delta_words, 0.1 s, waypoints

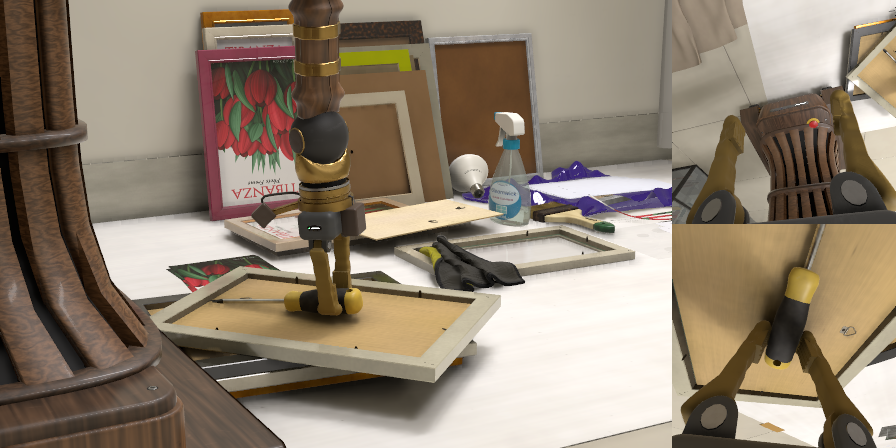R -3 430 1365, 9 100 4, 36 -7 93, 31. L -522 65 1324, 0 100 0, 90 0 44, 100. Camera 522, 0 24 97, 100 1 0

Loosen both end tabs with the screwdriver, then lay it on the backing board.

R down 5 tipaway 1 tipleft 2 close 31 L right 0 tipaway 0
